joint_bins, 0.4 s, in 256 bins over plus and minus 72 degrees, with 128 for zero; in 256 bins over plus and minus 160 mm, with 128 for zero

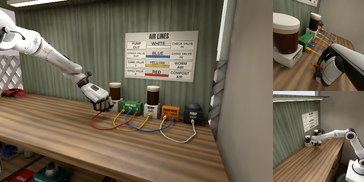R joints -13 27 86 -66 81 102, 724 -3 34, 27 0 -96, 0 -100 0, 0, tips 26 50 155, 27 78 158, 10 64 88, -15 62 79, -32 60 72. Torso joints 376. Base. Camera 7 -458 329, 93 32 -19, 34 -94 4

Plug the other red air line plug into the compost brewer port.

130 145 104 128 135 117 0 129 135 124 129 122 124 128 128 129 128 128 128 129 128 129 128 128 128 128
